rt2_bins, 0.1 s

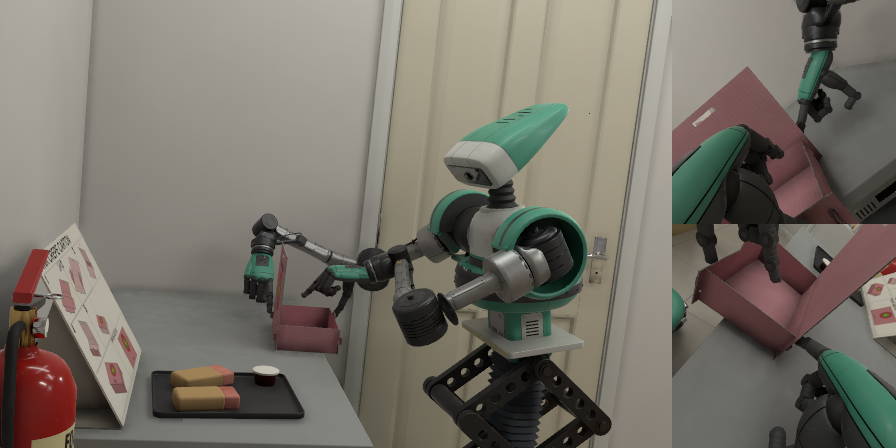R 564 -289 31, 0 -5 -100, 14 99 -5, 59, tips 16 17 107, 31 140 101, 6 43 75, -10 41 66, -22 39 60. L 438 -163 79, 45 -9 -89, -88 15 -46, 51, tips 16 -3 126, 15 -94 127, 6 -43 74, -10 -40 66, -21 -39 60. Base. Camera 870 1698 498, -23 -97 -11, -97 22 10

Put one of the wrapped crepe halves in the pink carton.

0 128 128 128 128 128 128 93 128 128 128 128 129 127 128 128 128 128 128 128 128 128 128 128 128 128 128 128 128 100 128 128 128 128 128 128 128 128 128 128 128 128 128 128 128 128 128 128
